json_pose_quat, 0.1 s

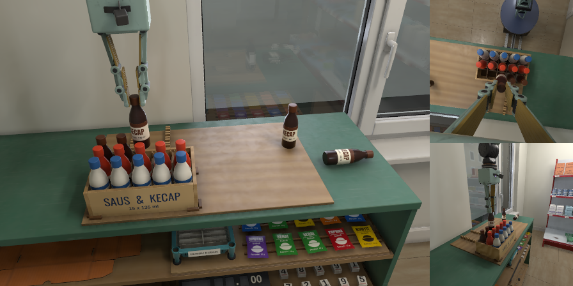R 725 -134 274, 0 0 -100, 0 100 0, 24. Base. Camera -77 -256 647, 83 -7 -55, -10 -99 -2
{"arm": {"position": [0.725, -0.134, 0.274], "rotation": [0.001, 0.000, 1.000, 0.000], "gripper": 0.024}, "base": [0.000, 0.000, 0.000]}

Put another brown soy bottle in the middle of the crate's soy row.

{"arm": {"position": [0.725, -0.134, 0.258], "gripper": 0.001}}
